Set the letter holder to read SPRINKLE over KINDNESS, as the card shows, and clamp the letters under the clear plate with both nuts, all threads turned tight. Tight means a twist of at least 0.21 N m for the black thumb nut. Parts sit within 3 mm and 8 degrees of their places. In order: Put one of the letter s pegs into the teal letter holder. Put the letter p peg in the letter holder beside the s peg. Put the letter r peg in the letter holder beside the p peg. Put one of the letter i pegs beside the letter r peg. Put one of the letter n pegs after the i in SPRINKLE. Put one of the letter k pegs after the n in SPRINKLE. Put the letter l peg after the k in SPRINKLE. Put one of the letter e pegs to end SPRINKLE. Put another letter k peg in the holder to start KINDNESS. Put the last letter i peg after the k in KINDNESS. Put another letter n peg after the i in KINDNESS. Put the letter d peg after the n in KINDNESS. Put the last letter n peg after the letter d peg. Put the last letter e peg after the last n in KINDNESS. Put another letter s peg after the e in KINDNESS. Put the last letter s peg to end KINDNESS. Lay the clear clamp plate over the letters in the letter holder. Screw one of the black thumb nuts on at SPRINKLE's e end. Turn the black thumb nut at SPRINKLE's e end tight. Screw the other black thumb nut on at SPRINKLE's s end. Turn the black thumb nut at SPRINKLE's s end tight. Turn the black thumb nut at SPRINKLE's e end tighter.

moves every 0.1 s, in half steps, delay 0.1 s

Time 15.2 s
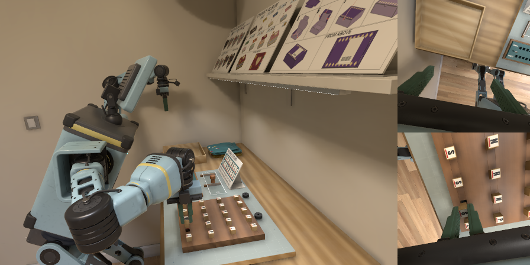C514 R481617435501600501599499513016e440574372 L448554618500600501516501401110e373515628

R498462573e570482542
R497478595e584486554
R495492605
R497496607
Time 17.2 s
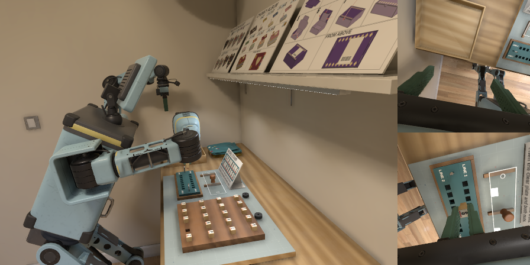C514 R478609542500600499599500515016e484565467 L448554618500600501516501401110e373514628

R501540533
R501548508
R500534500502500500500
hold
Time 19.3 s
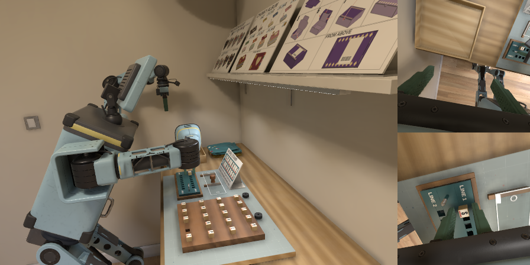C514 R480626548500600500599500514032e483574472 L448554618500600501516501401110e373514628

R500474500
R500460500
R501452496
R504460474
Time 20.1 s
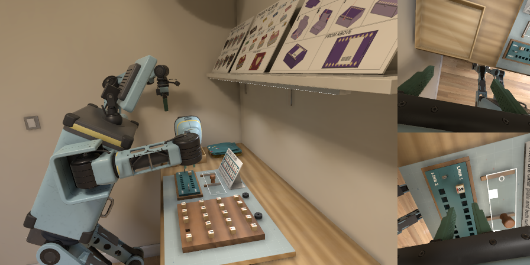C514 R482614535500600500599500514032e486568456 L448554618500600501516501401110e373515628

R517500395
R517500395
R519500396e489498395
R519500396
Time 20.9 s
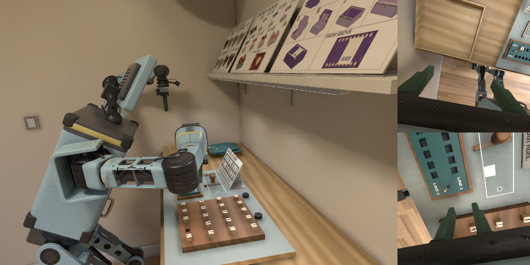C514 R489614488500600500599500514032e478571410 L448554618500600501516500401110e373514628

R517500395e449500413
R517500395
R519500396
R519500396
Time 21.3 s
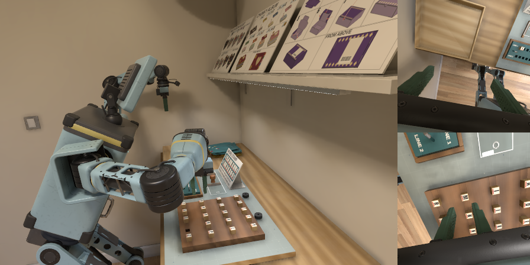C514 R493614468500600500599500514032e469571396 L448554618500600501516500401110e373515628

R519500396
R519502396
R519506396500502500500e435498449
R518514400
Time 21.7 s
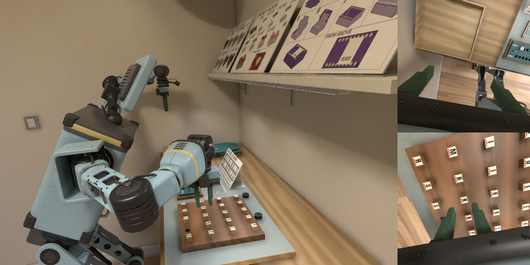C514 R497615442500600500599500514032e452573379 L448554618500600501516500401110e373514628

R517520408
R510528437
R505528466
R502518488498500500500
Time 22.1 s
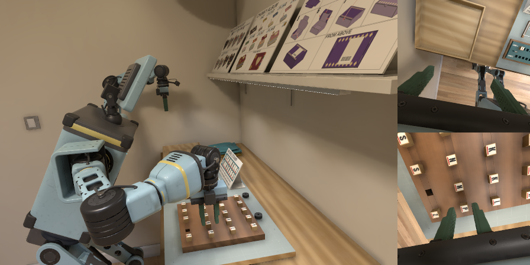C514 R500620425500600501599500513032e443574373 L448554618500600501516501401110e373514628

R500506498
hold
hold
R500516500
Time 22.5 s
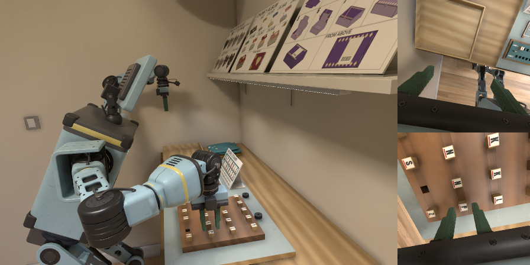C514 R500621424500600500599500513032e443574373 L448554618500600501516501401110e373514628

R500528500
R498528500
R498520500
R500510500
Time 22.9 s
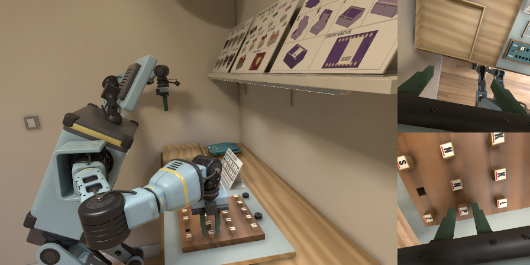C514 R500626424500600500599500513032e443576373 L448554618500600501516501401110e373514628

hold
R500500500
R500500500500500500468
hold
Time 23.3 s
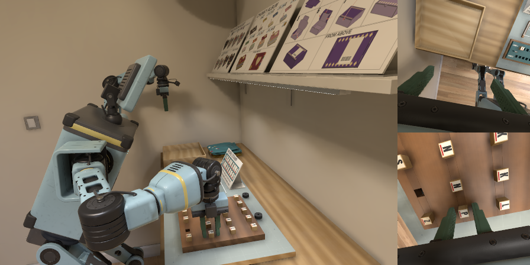C514 R500627424500600500599500513031e443576373 L448554618500600501516501401110e373514628

hold
hold
R500498500
R500488500
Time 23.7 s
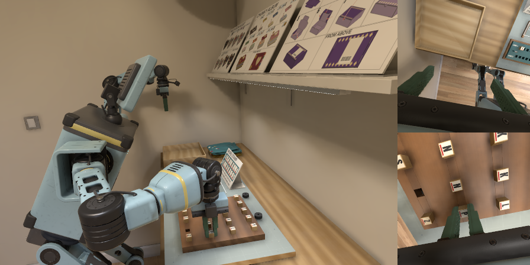C514 R500627424500600500599500513016e443576373 L448554618500600501516501401110e373514628

R500476500
R500460500
R499446504
R496442524
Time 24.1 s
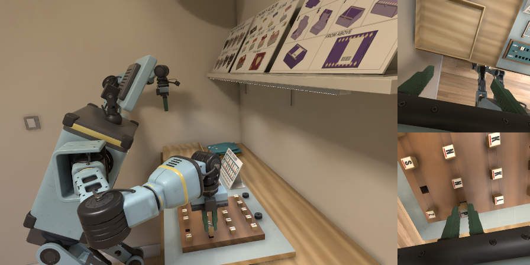C514 R500618424500600500599500513016e443574373 L448554618500600501516501401110e373514628

R492444547
R488460575e548482530
R484478597e556482539
R483490607
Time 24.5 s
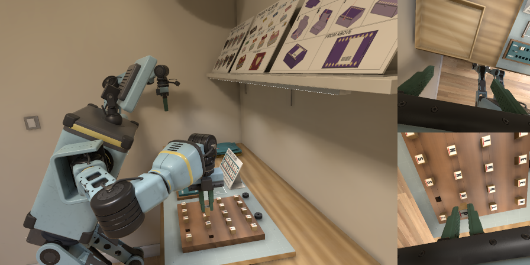C514 R497609440500600499599500513016e453571379 L448554618500600501516501401110e373514628

R481498608
R481504606
R483500607502498500500e562490567
R483500607
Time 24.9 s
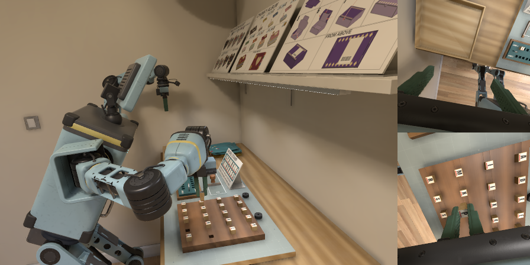C514 R493609463500600500599500514016e467570393 L448554618500600501516501401110e373514628

R481500606
R481500606
R483500607e548488595
R483500607500498500500
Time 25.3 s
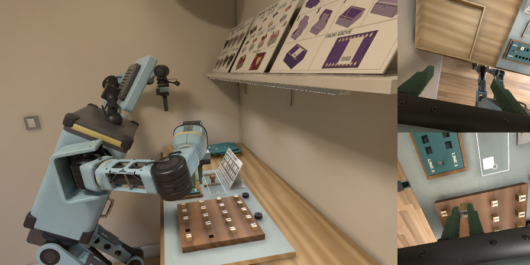C514 R490609487500600500599500514016e479568413 L448554618500600501516501401110e373514628

R481500606
R481500606
R483500607
R483500605e512490601
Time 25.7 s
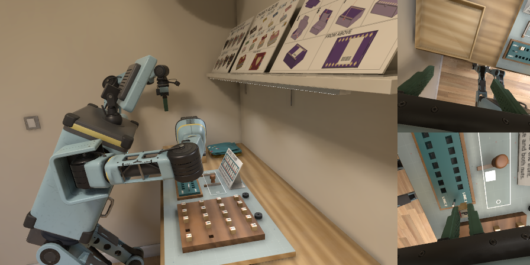C514 R486609511500600499599500515016e486567436 L448554618500600501516501401110e373514628

R483500607e504486600
R483500607
R481506602
R484518587
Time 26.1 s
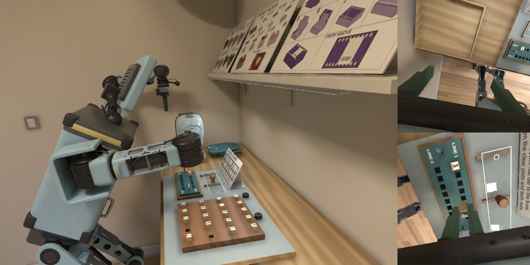C514 R482610534500600499599500515016e485565459 L448554618500600501516501401110e373514628

R490532563
R497546534
R498550510
R500534500
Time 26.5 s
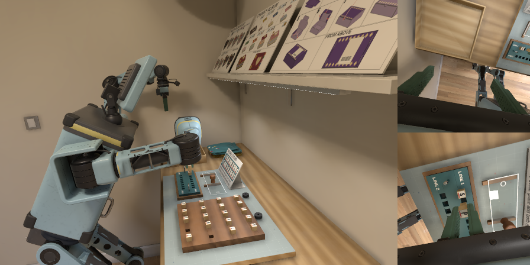C514 R480617543500600499599500515016e484568467 L448554618500600501516501401110e373514628

hold
hold
hold
R500504498e500494498
R500510498500502500500
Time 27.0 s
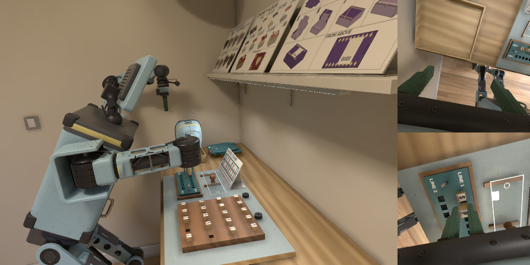C514 R480620543500600500599500515016e484570467 L448554618500600501516501401110e373515628

R500514500
R500518500500502500500
R500524500
R500526500500500500516
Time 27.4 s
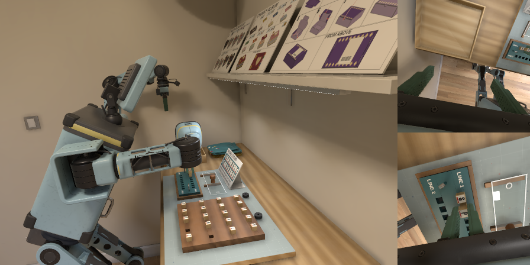C514 R480624543500600500599500513016e484572467 L448554618500600501516501401110e373515628

R500516500
hold
hold
R498498500
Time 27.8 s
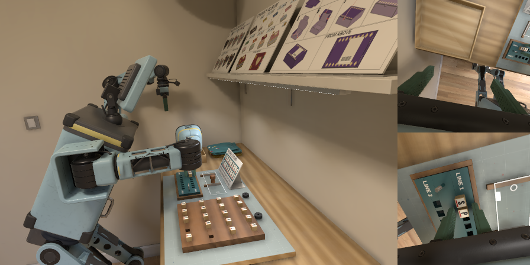C514 R480627543500600500599500514032e484574467 L448554618500600501516501401110e373515628

R500488500
R500474500
R500460500
R499452496
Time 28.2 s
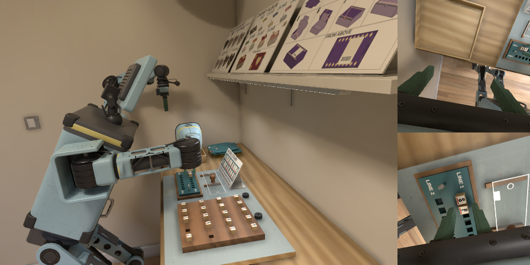C514 R480621543500600500599500514032e484571467 L448554618500600501516501401110e373515628

R500458478
R497472453
R498484427e511490431
R497494408e510494412
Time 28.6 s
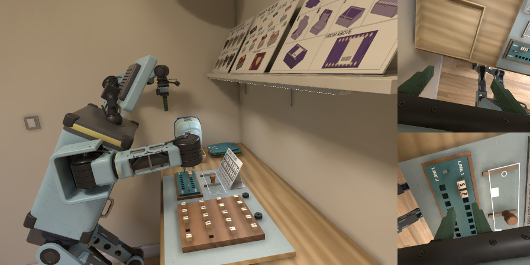C514 R480614533500600500599500514032e486568457 L448554618500600501516501401110e373515628

R494498402e505498404
R492500401e499502403
R494500400e494506402
R494502400e487508403
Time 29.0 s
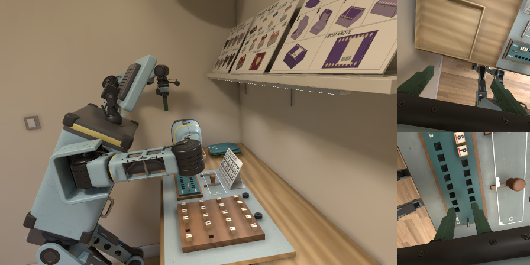C514 R478614512501600500599499514032e486568436 L448554618500600501516501401110e373515628

R494502402e480502399
R494500402
R494502402
R494508402
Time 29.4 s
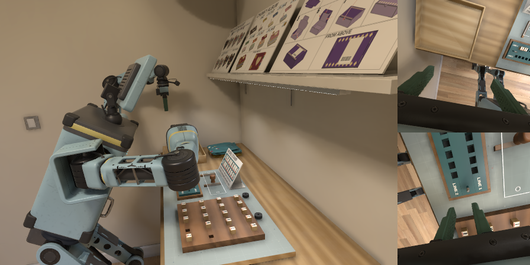C514 R477614490500600500599499514032e480569414 L448554618500600501516501401110e373514629

R495514406
R495522416
R497528443
R499528471
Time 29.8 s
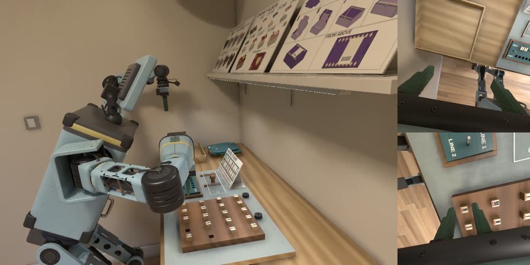C514 R476619472500600500599500514032e470573396 L448554618500600501516501401110e373514628

R500516490
hold
hold
hold
R500516500
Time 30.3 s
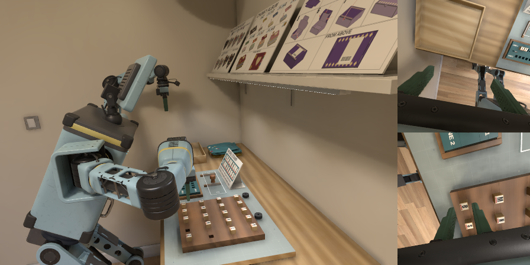C514 R475621471500600500599500514032e469574395 L448554618500600501516501401110e373514628

R502530502500502500500
R502528502
R500520500
hold
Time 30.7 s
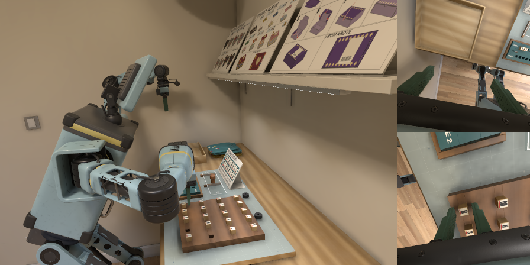C514 R476627471500600500599500513032e469577395 L448554618500600501516501401110e373514628

R500502500
hold
R500500500500500500468
R500500500
hold
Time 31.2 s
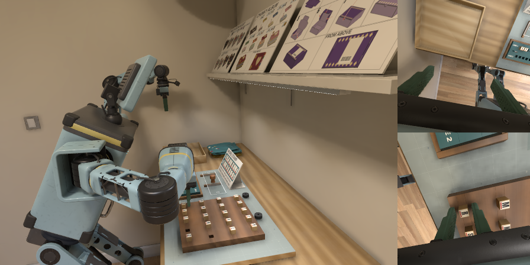C514 R476627471500600500599500513023e469577395 L448554618500600501516501401110e373514628

hold
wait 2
R500494500
R500484500
R502468500e502478502
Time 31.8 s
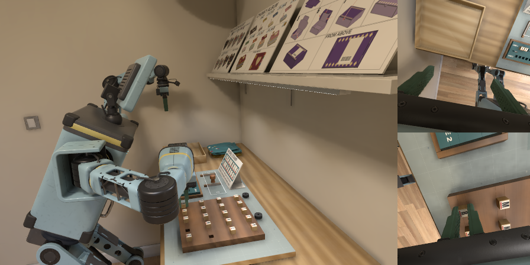C514 R476626471500600500599500513016e469576395 L448554618500600501516501401110e373514628

R502452500e502470502
R500444510e509472509
R501442531e523472532
R505452558e538472555
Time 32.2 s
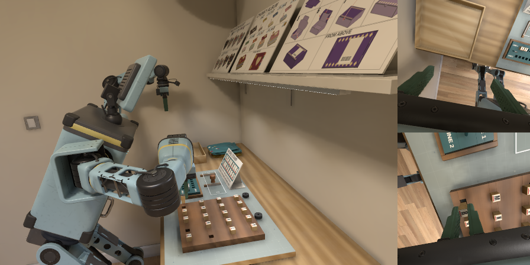C514 R476616473500600500599500513016e471570398 L448554618500600501516501401110e373515628

R507470582e548478581
R507486596500498500500e548482593
R508494601
R508498601
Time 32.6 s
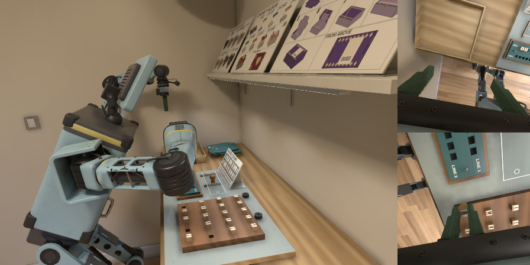C514 R477609491500600499599500514016e481566418 L448554618500600501516501401110e373515628

R508500601502498500500
R506502600
R508502601
R508502601e505488596
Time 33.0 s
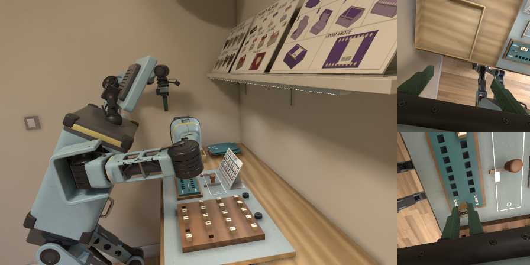C514 R479609513499600500599501515016e486565441 L448554618500600501516501401110e373515628

R508502601500498498500
R508510588
R505526570
R503540543
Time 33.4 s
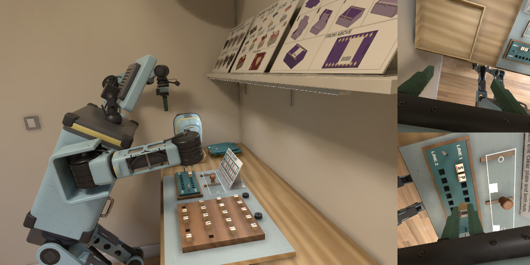C514 R481611534500600499599500515016e485565460 L448554619500600501516501401110e373514628

R503552517
R502544502
hold
R500504500
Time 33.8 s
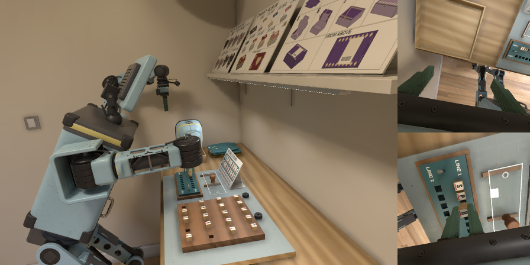C514 R481620538500600500599500515016e485570462 L448554618500600501516501401110e373514628

R500500500
hold
R500502500
R498506500500504500500
R498512500
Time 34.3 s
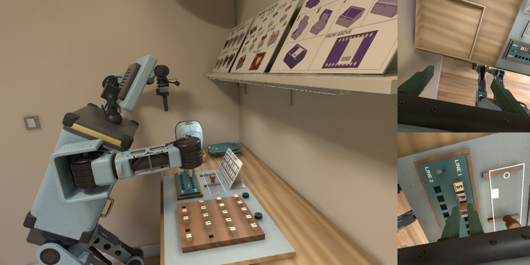C514 R481621538500600500599500515016e485570462 L448554618500600501516501401110e373514628

R500516500
R500520500
R500524500
R500522500500500500516
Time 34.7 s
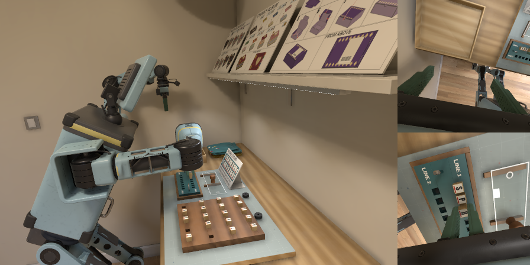C514 R481624538500600500599500514016e485573462 L448554618500600501516501401110e373514628

hold
R500502500
hold
R500494500
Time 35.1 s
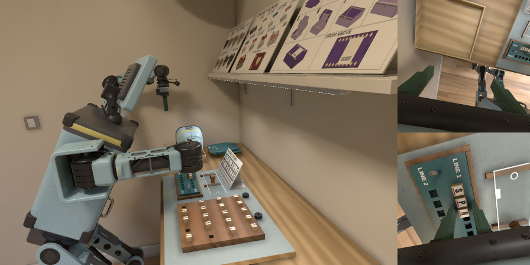C514 R481627538500600500599500514032e485574462 L448554618500600501516501401110e373514628

R500482500
R500466500e500478500
R500454500e499468496
R506454487
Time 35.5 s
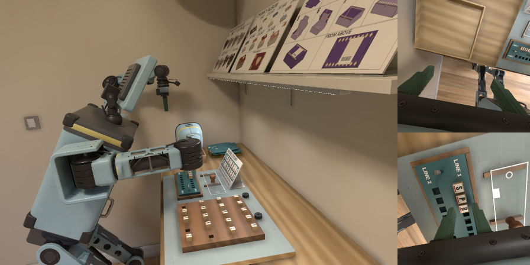C514 R481620538500600500599500514032e485569461 L448554618500600501516501401110e373514628

R518464464
R531480436
R542488418
R546496406
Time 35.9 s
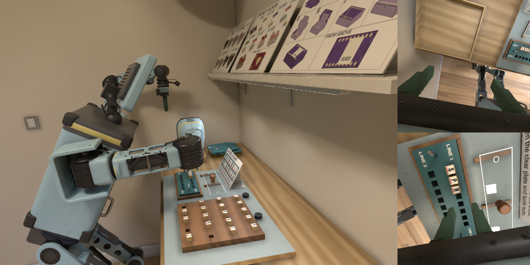C514 R487614525500600500599500514032e486567449 L448554618500600501516501401110e373514629

R546500402e497502406
R548500402e491498407
R548500402e486502413
R546500402e481506416
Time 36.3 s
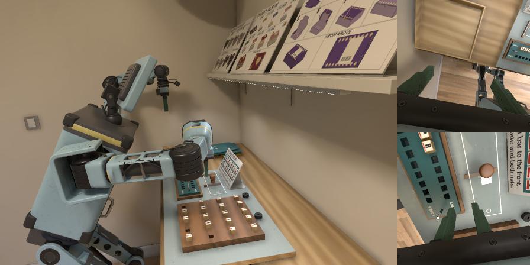C514 R496614506500600500599500514032e485568433 L448554618500600501516500401110e373515628

R546506404e477510417
R546510406e475508427
R545518408e474510435
R536524427500502500500
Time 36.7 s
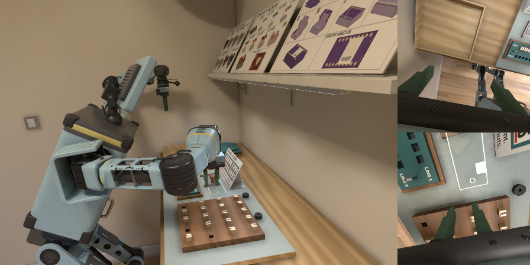C514 R507616482500600500599500514032e479570412 L448554618500600501516501401110e373515628

R521530455
R509528479
hold
hold
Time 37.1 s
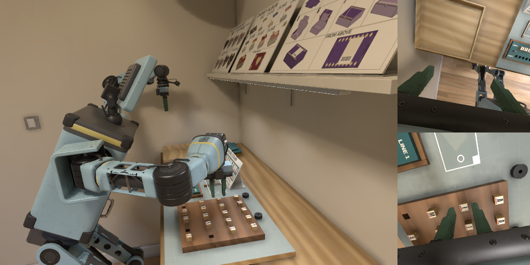C514 R510621476500600500599500513032e477573407 L448554618500600501516501401110e373515628

hold
hold
R500514500
R500526498500498500500
R500526498
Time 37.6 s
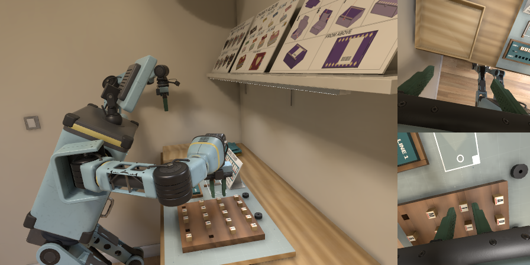C514 R510622476500600500599500513032e477573407 L448554618500600501516501401110e373515628

R500518500
R500510500
hold
R500500500
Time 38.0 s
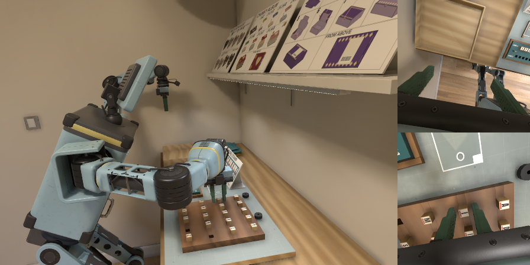C514 R510627476500600500599500514032e477575407 L448554618500600501516501401110e373515628

R500500500500500500468
hold
hold
hold
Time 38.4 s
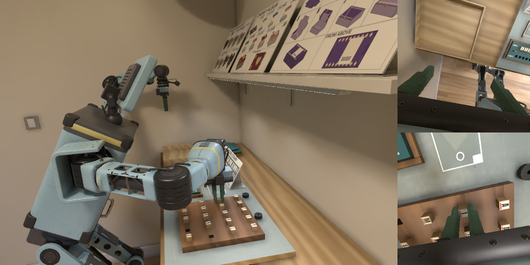C514 R510627476500600500599500514016e477575407 L448554618500600501516501401110e373515628

R500498500
R500490500
R500476500
R500460500
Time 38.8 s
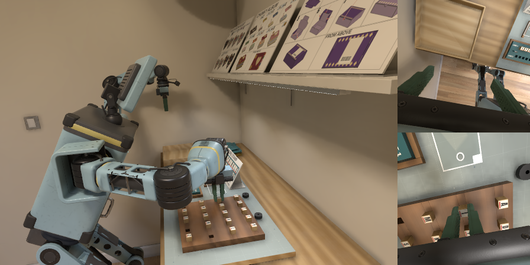C514 R510625476500600500599500514016e477575407 L448554618500600501516501401110e373515628

R499446504
R491442517e506470513
R482448534e510470524
R470462558e518474541
